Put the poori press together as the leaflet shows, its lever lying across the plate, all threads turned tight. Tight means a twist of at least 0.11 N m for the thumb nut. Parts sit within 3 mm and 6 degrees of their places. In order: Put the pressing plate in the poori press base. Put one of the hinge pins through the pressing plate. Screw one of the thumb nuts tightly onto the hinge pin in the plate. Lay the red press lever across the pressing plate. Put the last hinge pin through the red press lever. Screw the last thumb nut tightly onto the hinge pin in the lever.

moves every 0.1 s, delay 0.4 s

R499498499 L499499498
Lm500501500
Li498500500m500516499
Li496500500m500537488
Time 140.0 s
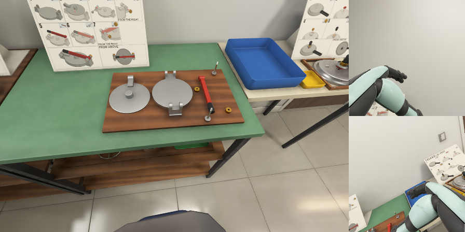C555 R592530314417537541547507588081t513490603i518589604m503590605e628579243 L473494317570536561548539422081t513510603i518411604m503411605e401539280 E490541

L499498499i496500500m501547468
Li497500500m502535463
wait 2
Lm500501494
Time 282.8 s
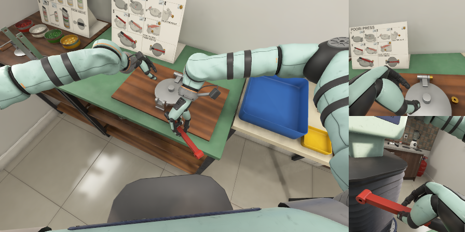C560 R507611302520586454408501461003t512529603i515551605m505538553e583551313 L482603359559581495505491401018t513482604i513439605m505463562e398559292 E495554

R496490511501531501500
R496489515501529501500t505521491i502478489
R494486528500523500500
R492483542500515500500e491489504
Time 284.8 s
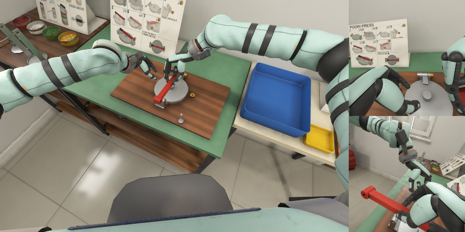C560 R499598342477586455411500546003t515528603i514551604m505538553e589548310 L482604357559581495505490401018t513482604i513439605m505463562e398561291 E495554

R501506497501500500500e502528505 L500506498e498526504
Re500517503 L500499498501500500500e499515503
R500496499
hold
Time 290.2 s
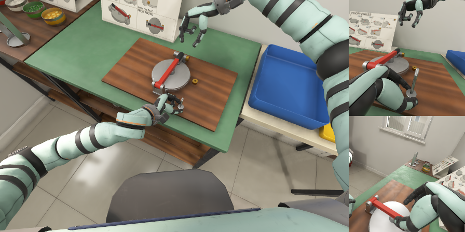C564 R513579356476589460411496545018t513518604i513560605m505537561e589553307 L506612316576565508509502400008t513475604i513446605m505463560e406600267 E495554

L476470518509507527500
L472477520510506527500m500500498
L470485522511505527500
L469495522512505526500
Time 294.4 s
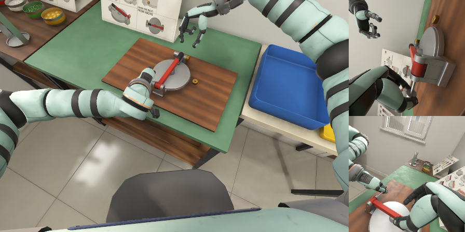C564 R513579356476589460411496545018t513518605i513560605m505537562e589553307 L475608341463577552456534417008t513475604i513446605m505462552e407573289 E495554

L504498497
hold
hold
hold
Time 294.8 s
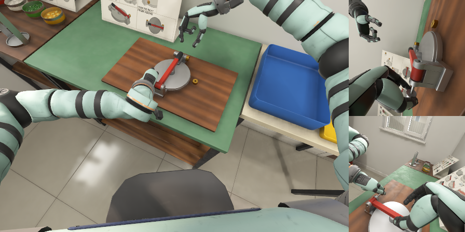C564 R513579356476589460411496545018t513518605i513560605m505537562e589552307 L477608340463577552456534417008t513475604i513446605m505462552e409574290 E495554

L503499497
L506499495
L507498495
L506498496
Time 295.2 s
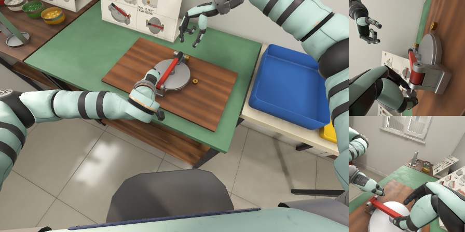C564 R513579356476589460411496545018t513518605i513560605m505537562e589552307 L478608339463577552456534417008t513475604i513446605m505462552e410575290 E495554

hold
L501498498
hold
hold
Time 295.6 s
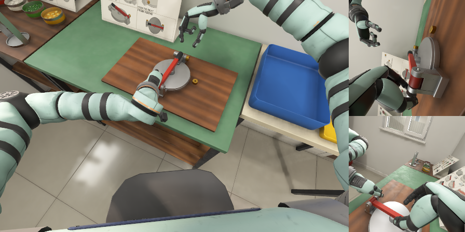C564 R513579356476589460411496545018t513518605i513560605m505537562e589552307 L481608338463577552456534417008t513475604i513446605m505462552e412576290 E495554

R504508496508492495500 Lt501488497i502512497
R508518493515484490500 Lt500496499i500504499
R510521492517481489500 Lt500501500i500499500
R511520492517480488500 L500497499499500500500t500501500i500499500
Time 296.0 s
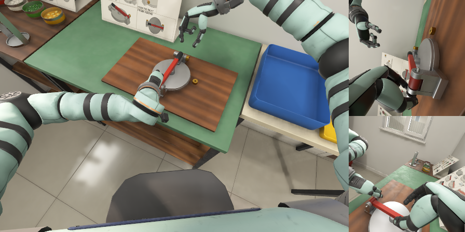C564 R513579356476589460411496545018t513518605i513560605m505537562e589552307 L481608338463577552456534417008t513475604i513446605m505462552e412577290 E495554

R512520493516479488500 L500493499491502497500t500502500i500498500
R512519494516479488500 L500490499482503494500t500502500i500498500e490479505
R512517495515478488500 L498490502477504491500t500504500i500497500e488474505
R512515496514477488500 L497491505475503490500t500502500i500499500m500501502e487475504
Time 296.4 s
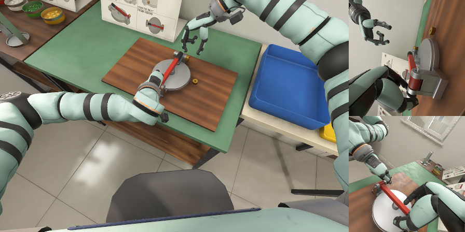C564 R518588354496597477403502523018t513518605i513560605m505537562e590553307 L481608338463577552456534417011t513476604i513444605m505462552e412577290 E495554

R512515496513477488500 L496492507474502489500t500503500i500498500m500501505
R512513497513477488500 L495493509473501489500
R512511498512477489500 L494495509473499489500m500500505
R512510498511476489500 L494496509474497489500i500499500m500500505
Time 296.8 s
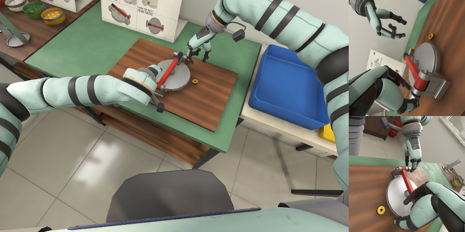C564 R524597353518598503402518492018t513518605i513560605m505537562e591555306 L481605338473592530454515412015t513479604i513442605m505462552e409570292 E495554

R511510498511476488500 L495496509474496490500m500500505
R510509498511476487500 L495497509474494490500m500500503
R509507498510475488500 L494499509474492490500
R508506499509475488500 L494500509475492491500
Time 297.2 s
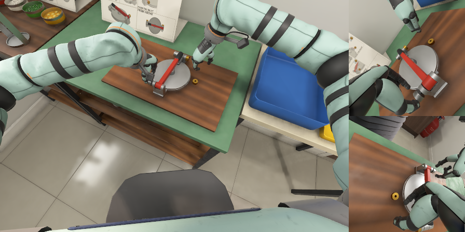C564 R530603353528591530415538464018t513518605i513560605m505537562e592557305 L479604341489599490455486412017t513481604i513440605m505463558e406562293 E495554

R508505499508476487500 L494500508475490492500
R508504499507475487500 L494501507476488492500
R506503499507475487500 L494502507477487493500
R505503498507476487500 L494503505477487494500
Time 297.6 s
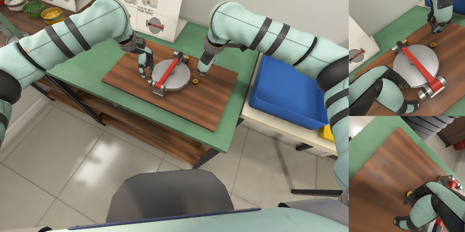C564 R534607354527579555443559444018t513518605i513560605m505537562e593559304 L478603344506587451459458419017t513481604i513440605m505463562e410559295 E495554

R505502498506475487500 L497505500478486495500
R504501498506475486500 L500507495481487496500
R502500498506476486500 L500504495489492498500
R501500497505476486500
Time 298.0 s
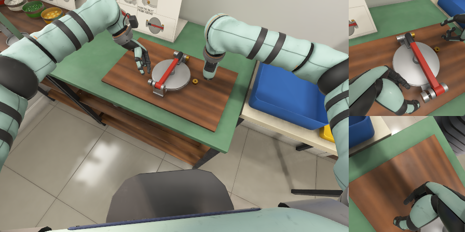C564 R537609354517567572480574436018t513518605i513560605m505537562e594560303 L476603347527562426466434433017t513481604i513440605m505463562e417559299 E495554

R501500496504475485500
R500499496504476485500
R499499496504476485500
R498499496504476485500
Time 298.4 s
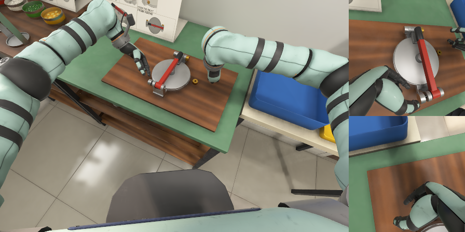C564 R538609354500558581520580443018t513518605i513560605m505537562e596561302 L476605346541542419472421445017t513481604i513440605m505463562e423561300 E495554

R497499495504476485500
R497498494504476484500
R496498493504476483500
R495498492504477483500
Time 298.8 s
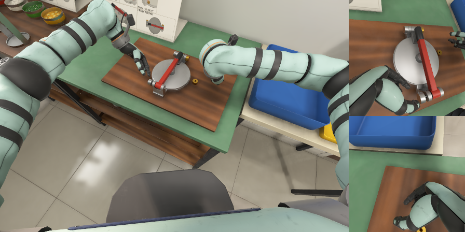C564 R537610353482555581557573463018t513518605i513560605m505537562e597561301 L476605346541542419472422445017t513481604i513440605m505463562e423561300 E495554

R495498491504478483500
R495498491503478483500
R494498491503477483500
R494498490504478482500
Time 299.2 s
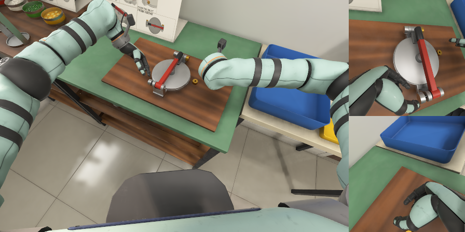C564 R535610350467557575582557493018t513518605i513560605m505537562e598561301 L476605346541542419472422445017t513481604i513440605m505463562e423561300 E495554

R494498489504479482500
R493499489504479482500
R492501492504480482500
R491503494504483484500
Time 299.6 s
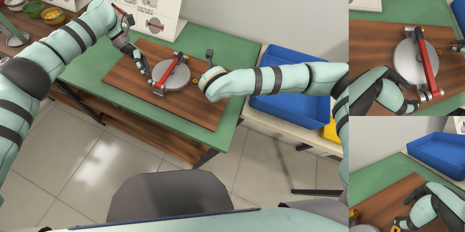C564 R533610346458564565591533526018t513518605i513560605m505537562e598560300 L476605346541542419472422445017t513481604i513440605m505463562e423561300 E495554

R494502496503490491500
R498500498501496497500
hold
hold
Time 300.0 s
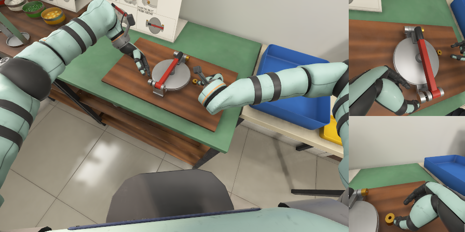C564 R529611342459572556583505555018t513518605i513560605m505537562e598559301 L476605346541542419472422445017t513481604i513440605m505463562e423561300 E495554

hold
hold
hold
L500499497
hold
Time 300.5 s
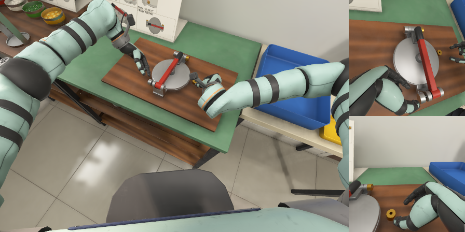C564 R529612342459573554580500560018t513518605i513560605m505537562e597559302 L476605346541542419472422445017t513481604i513440605m505463562e423561300 E495554

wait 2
R494507506 L503502491
R489515512500501500500t500502500i500499501 L507505484i500501500
R489515512t500505499i500497500 L506505484t500495499i500505499
R492511509t500503500i500499500 L504503488t500498500i500502500
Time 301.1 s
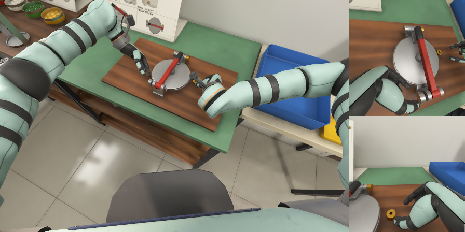C564 R529612342459573554580500560018t513518605i513560605m505537562e597559302 L476605346541542419472422445017t513481604i513440605m505463562e422561300 E495554

R496505504t500505500i500494500 L503501492t500496500i500505500
Ri500496500
Rt500504500i500495500 Lt500497500i500505500
Rt500504500i500495500 L500499499t500496500i500499500
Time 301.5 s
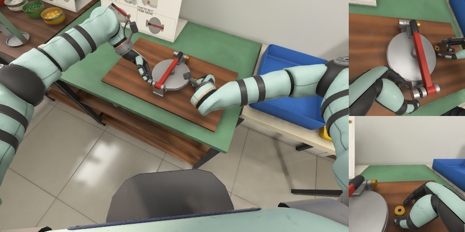C564 R525618347460573555581500559015t513520604i513559605m505537562e592562303 L478608340541542419472422445014t513479604i513442605m505463562e418564298 E495554

Rt500501500i500499500 Lt500501500i500501500
Rt500506498i501493498m500500499 Lt500495499i501508498
Rt501513496i502488496m500500497 Lt501490497i502514496m500500497
Rt501516494i502484494 Lt501485495i502517494
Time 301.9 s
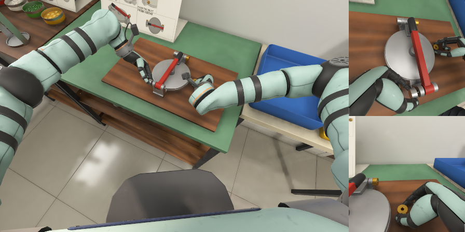C564 R524619348460573555580500559009t513524605i513555606m505537562e591563304 L479608340541542419472422445011t513477604i513445606m505463562e417565297 E495554

Rm500500497 Lt501485495i502515495
Rt501516495m500500497 L501498498t501484495i503515495m500500497
R500499499 L504498497
R500497499500501500500i503485495m500500497 L506498496m500500497
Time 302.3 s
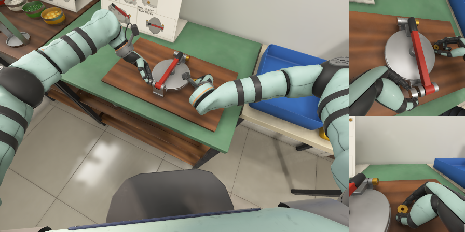C564 R524619348460573555580500559007t513525604i514553605m505537560e591563304 L479608340541542419472422445009t513476604i513447605m505463560e417565297 E495554

R499488498497505500500 Lm500500497
R497478497493510500500 L501498498
R496477497489515501500t502516495m500500498
R496479497486519502500 Lm500499498
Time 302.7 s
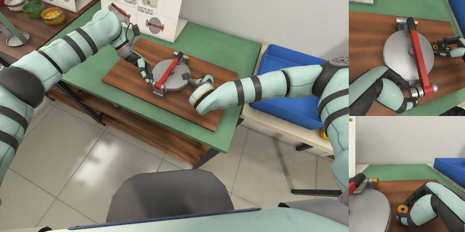C564 R524619348460573555581500559007t513526604i513553605m505537557e591563304 L480608339541542419472422445008t513476604i514447605m505463557e417565297 E495554

R495480497484522503500
R495479497483523505500i501484494m500501498
R495479496483523507500
R495479495483524509500
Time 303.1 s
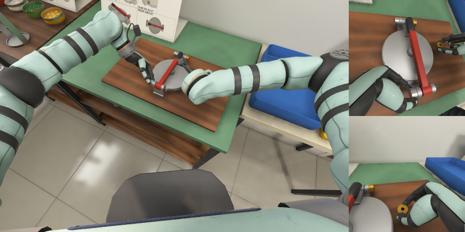C564 R523611347468580551590508543007t512526604i514553605m506537555e588560306 L481608339541542419472422445008t513475604i514447605m505463555e418565297 E495554

R495479494484523511500
R495479494485523513500
R494479493486523514500 Lt503485496
R493479492488523516500
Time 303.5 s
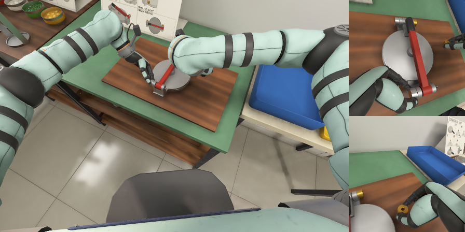C564 R522604345476588541597521512007t513526604i513553605m506538553e580550311 L481608339541542419472422445009t513475604i514447605m505462553e418565297 E495554

R493481491491523518500
R492483489493522519500
R489486486495522520500
R487490484497522521500
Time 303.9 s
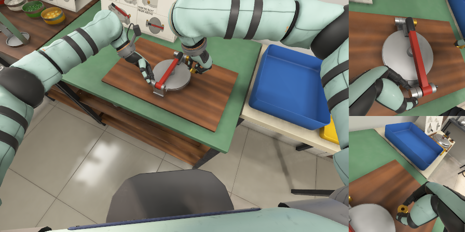C564 R518595342470591529586539467007t513526604i513553605m506538552e578541312 L481608339541542419472422445009t513475604i514447605m505462553e418565297 E495554

R485497483501521521500
R485505482504521521500
R486513483507521520500e518535489
R487519485510521519500
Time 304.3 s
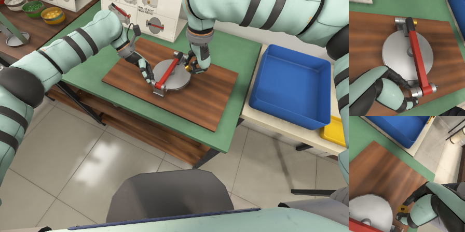C564 R513589337455582534556556439007t513526604i513553605m506538552e584540310 L481608339541542419472422445009t513475604i514447605m505462553e417565297 E495554

R488521487512520516500
R489522489513518513500
R490523491515517511500
R491523492515516508500
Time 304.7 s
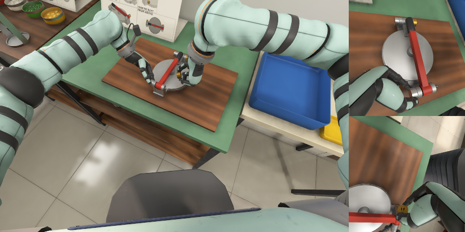C564 R506592331447564556515572433007t513526604i513553605m506538552e592550306 L481608339541542419472422445009t513475604i514447605m505462553e417565297 E495554

R492522493511511505500
R493519495506505503500
R497511497503502501500
hold
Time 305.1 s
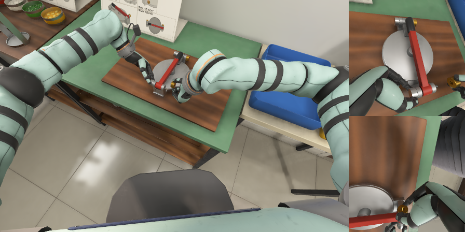C564 R502602329457541580485585449007t513526604i513553605m506538552e594566301 L481608339541542419472422445009t513475604i514447605m505462553e417565297 E495554

hold
R500499499
hold
Re500487506
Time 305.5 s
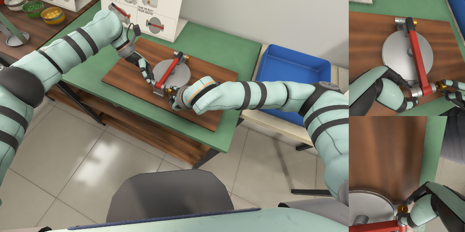C564 R500608327462532587478588457007t513526604i513553605m506538552e591577298 L481608339541542419472422445009t513475604i514447605m505462553e418565297 E495554

Re500471513
Re498464515
Re496463515
Re495468512
Lt503485495i501515495
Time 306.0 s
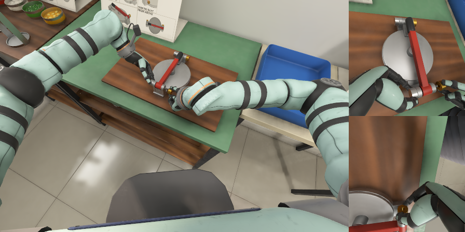C564 R500609328462532587478588458007t513526604i513553605m506538552e591575300 L481608339541542419472422445009t513475604i514447605m505462553e418565297 E495554

hold
hold
hold
R499498500499499499500
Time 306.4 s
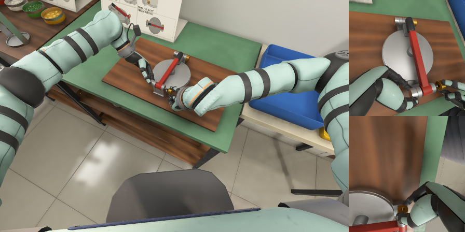C564 R500609328462532587478588458007t513526604i513553605m506538552e590560306 L481608339541542419472422445009t514475604i514447605m505462553e418565297 E495554

R499497502499499498500
R498497502
R498498500
R498499500
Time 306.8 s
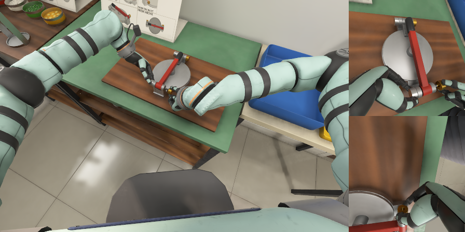C564 R500609328462533586478588457007t513526604i513553605m506538552e589559306 L481608339541542419472422445009t514475604i513446605m506462553e418565297 E495554

R497499501
R497498501
R497498500
hold
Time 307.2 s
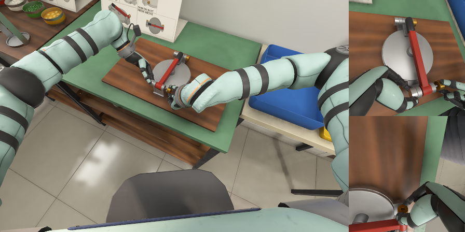C564 R499608329462534586480588456007t513526604i513553605m506538552e588558307 L481608339541542419472422445009t514475604i513446605m506462553e418565297 E495554

hold
hold
R499498500
R498498500
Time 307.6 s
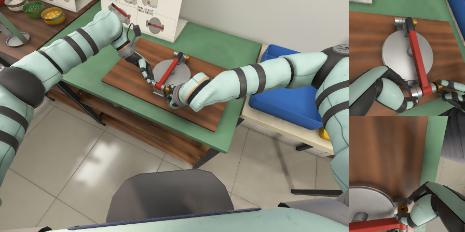C564 R497609329462534586480588456007t513526604i513553605m506538552e587558307 L481608339541542419472422445008t514475604i513446605m506462553e418565297 E495554

R497498500
R498499500499500501500 L500498498502500500500
R499498500491500504500 L500498497509500496500
R500497500482500508500t500516495 L500497497517500491500
R501497501475500512500 L500497496525500487500t501485495
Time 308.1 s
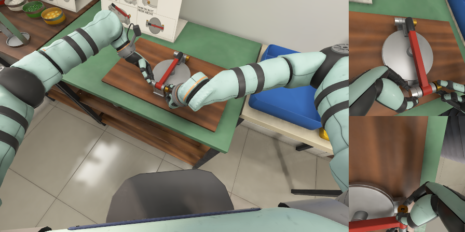C564 R497608330462534586480588456007t513526604i513553605m506538552e586558307 L481608339541542419472422445008t514475604i513446605m506462553e418565297 E495554

R501496502469500516500 L499497495531500484500
R501496503464500518500 L499497495536500482500
R501497504462500520500 L499497495538500481500e479544457
R501497505463500520500 L498498494536500481500
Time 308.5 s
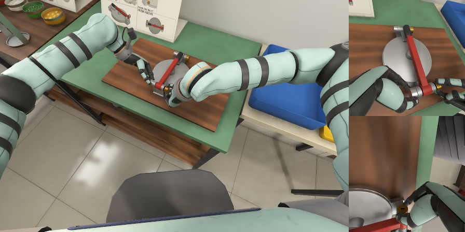C564 R496609330459546579473576441007t513526604i513553605m506538552e588556307 L480608339545553428465436431008t514475604i513446605m506462553e412567294 E495554

R501497504466500519500 L499499495533500482500
R501497503472500516500e494536492 L500500496528500485500
R501498502479500512500e491533493 L500500496522499488500
R500499501488500507500 L500500497512499493500
